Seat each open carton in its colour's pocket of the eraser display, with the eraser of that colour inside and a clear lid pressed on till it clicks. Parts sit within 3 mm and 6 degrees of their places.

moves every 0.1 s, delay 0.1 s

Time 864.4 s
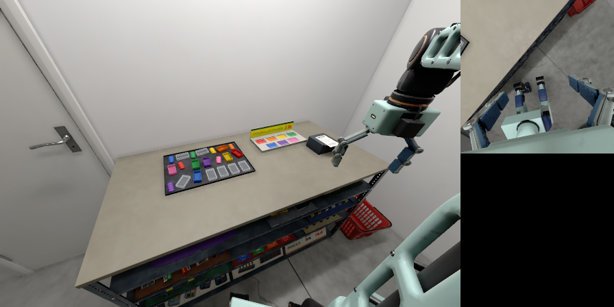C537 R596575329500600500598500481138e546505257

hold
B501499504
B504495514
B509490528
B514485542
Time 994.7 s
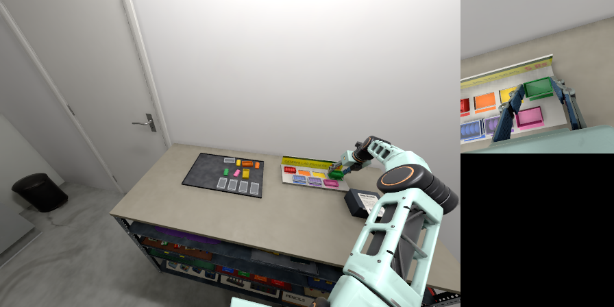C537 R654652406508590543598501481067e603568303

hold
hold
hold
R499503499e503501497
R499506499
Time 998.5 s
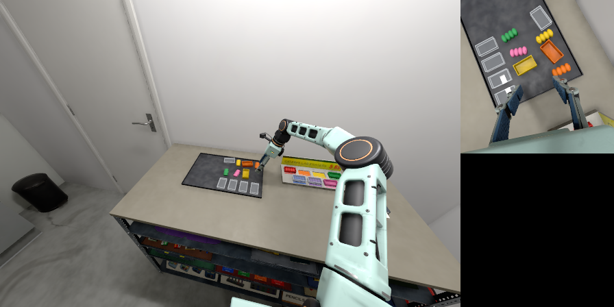C537 R537646413467594511532500595076e575561322

R465512502500487499500
R479511501500493500500
R490508500
R498505501
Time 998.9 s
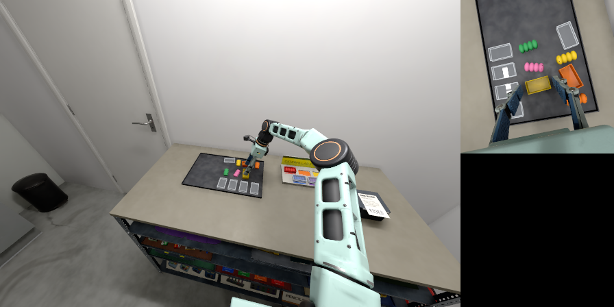C537 R524651413467594505515500599076e568566326

R501502500500500500500
hold
hold
R501505500
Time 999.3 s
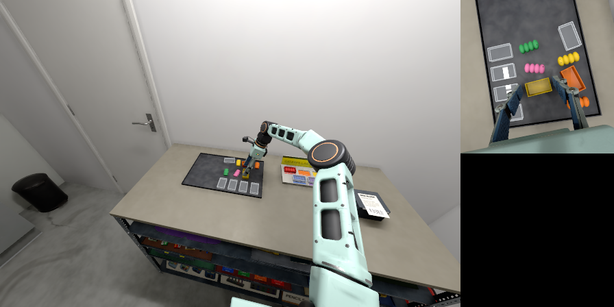C537 R524652413467594505515500599076e568566326

R502510499
R502512499
R502510500
R501507500
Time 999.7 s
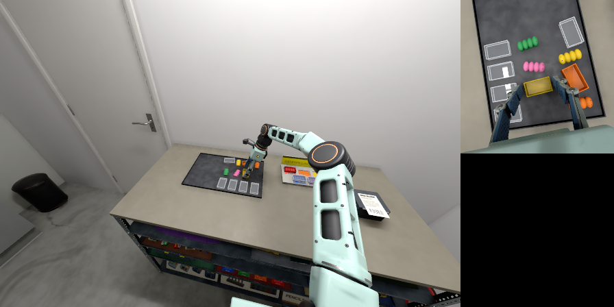C537 R525656413466594505515500599076e569568327

R500504500501499501490
hold
R500500500500500500500
hold
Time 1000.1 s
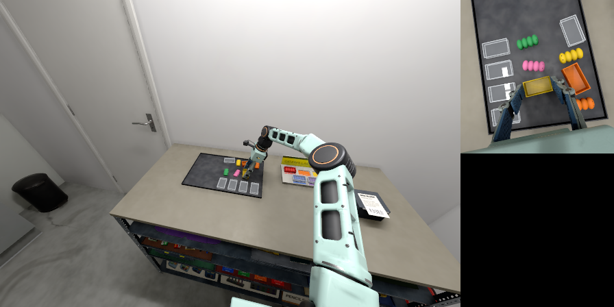C537 R525658413466594505515500599067e570569327

hold
R500496500
R500491500
R501485500500501500500
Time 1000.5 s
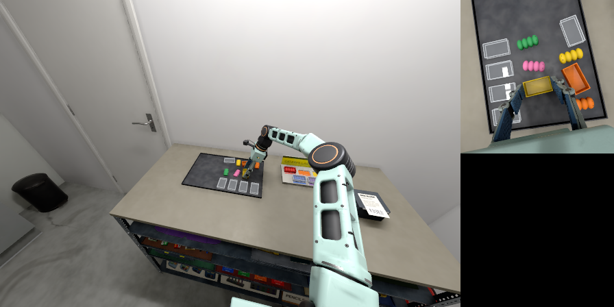C537 R525656413466594505515500599067e569568326

R504481500500502500500
R512480499500505500500
R523480499500510500500
R539484499500516500500e522485484
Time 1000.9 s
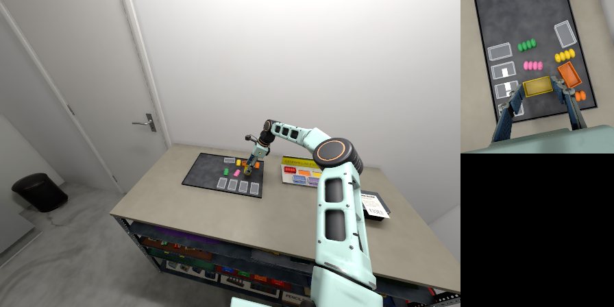C537 R530647413467594508523499597066e572562323

R551488499499521500500
R559494499499525501500
R564498500500527500500
R564500499500527500500
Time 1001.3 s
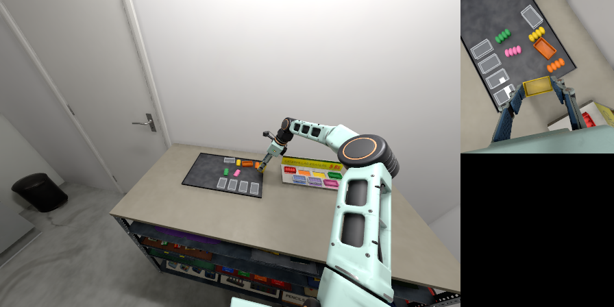C537 R554644412471594519556500583067e583555314

R565501499500528500500
R565501499500528500500
R566500499500528500500
R564500499500528500500
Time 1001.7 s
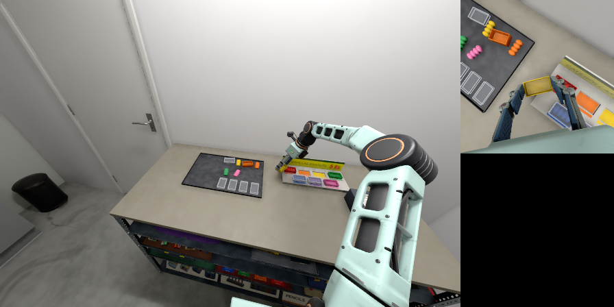C537 R582644412481594529585501553067e589552308

R565500499500528500500e510501493
R565500499500528500500e510505496
R566501499500528499500
R561503499500526499500
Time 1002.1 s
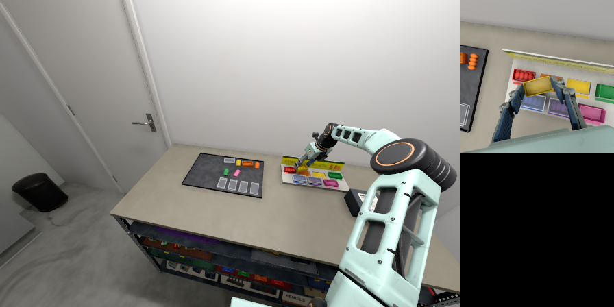C537 R610645411494594534599501514067e593554306

R557505499500525500500
R544508499500519500500
R533512500500514499500
R518513500500508499500
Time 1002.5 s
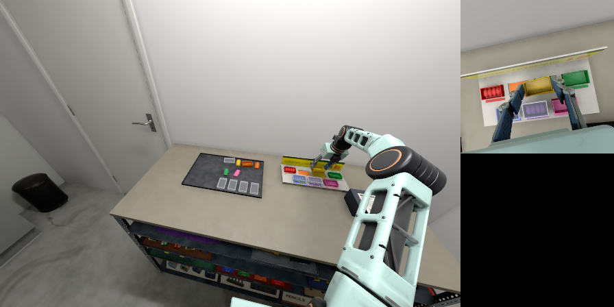C537 R631648411504594534599501484067e594561308

R508512500
R502509500500501499500
R501506501
R500503500
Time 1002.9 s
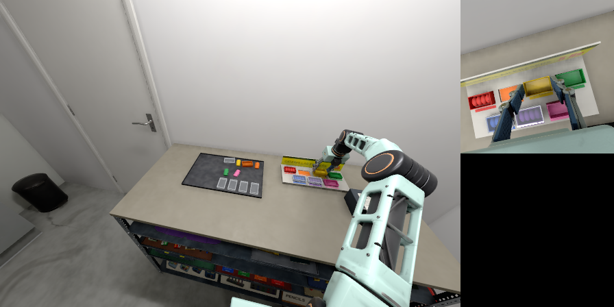C537 R633652411506594534598500480067e595563309

hold
R500500500
hold
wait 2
R499503499
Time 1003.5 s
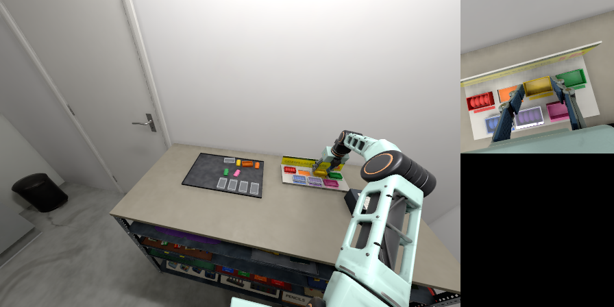C537 R633653411506594534598500481067e595563309

R499505498500499500500
R500507498
R500507499
hold
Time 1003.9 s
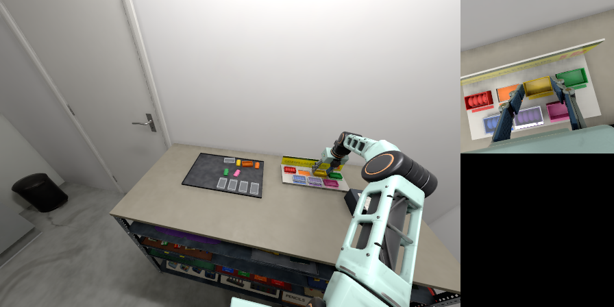C537 R633655410506594534598500481067e595563309

hold
hold
R500500500500500500504
hold
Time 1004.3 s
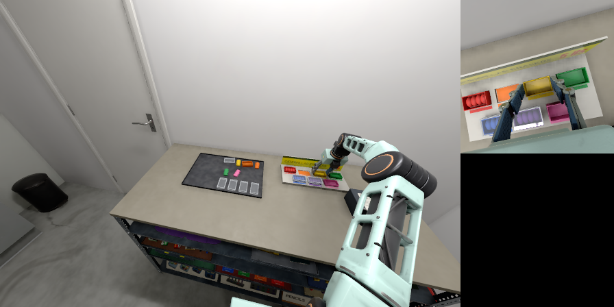C537 R633655410506594534598500481066e595563309

hold
hold
R500498500
R500494500
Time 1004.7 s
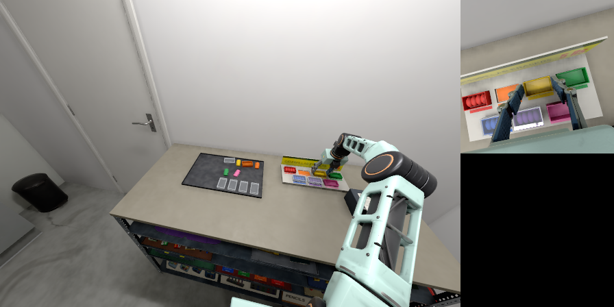C537 R633655410506594534598500481071e595563309

R500488500
R500483500
R498481501
R493483502500499500500
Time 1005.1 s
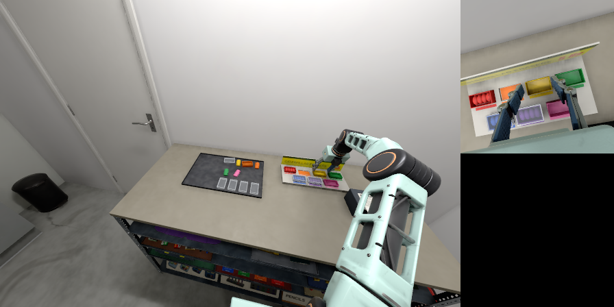C537 R633649410506594534598500481071e594560308

R481488504500498500505
R467494508500498500500
R452499511500497500500
R440500514499496500500e480487507
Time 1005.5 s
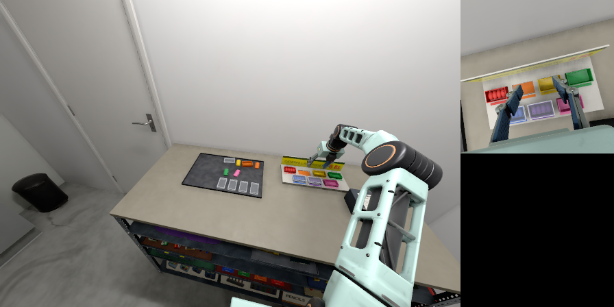C537 R619646413505594534599500485076e589554309

R434499515499496500500
R432500516500495501500
R431500516500495501500
R431500516500495500500
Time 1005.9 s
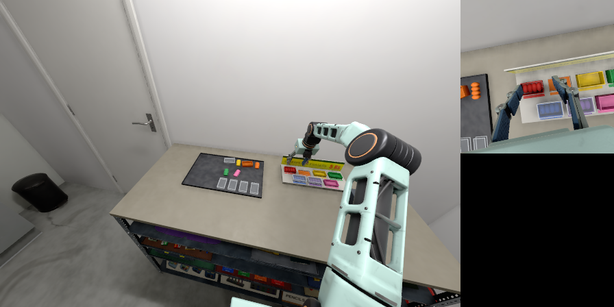C537 R590645420502594534600501492076e578550314

R432499517500496500500
R432499516500496500500
R431501516500495500500
R431501516500495500500
